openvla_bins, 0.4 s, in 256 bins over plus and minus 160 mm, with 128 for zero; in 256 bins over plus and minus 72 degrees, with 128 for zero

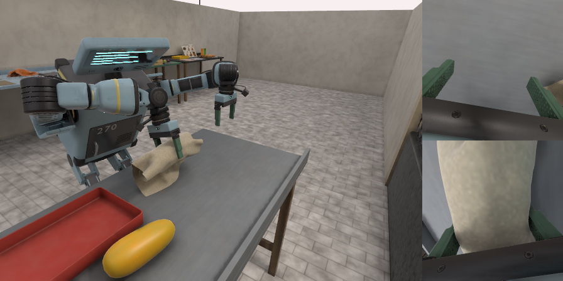R -146 52 860, 22 94 25, -80 3 60, 83. L 63 -95 1074, -2 91 42, -57 33 -75, 110. Base. Camera 541, 3 -91 -42

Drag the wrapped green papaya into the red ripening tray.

127 119 57 128 128 128 171 128 128 128 128 128 128 255 128 128 128
